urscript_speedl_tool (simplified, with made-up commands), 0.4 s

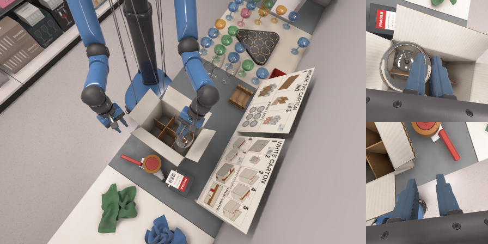R -227 789 236, 22 95 -22, -71 0 -71, 30. L 42 719 193, -38 84 -38, -84 -15 51, 12. Base. Camera 1105, 7 94 32, 100 -7 0

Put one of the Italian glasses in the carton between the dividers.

right: speedl(in_tool([0.000, 0.000, 0.000, 0.00, 0.00, 0.00]), a=5)
right: rq_move(174)
left: speedl(in_tool([0.001, -0.001, 0.025, 0.05, -0.09, 0.02]), a=5)
left: rq_move(254)
set_base([0.000, 0.000, 0.000])
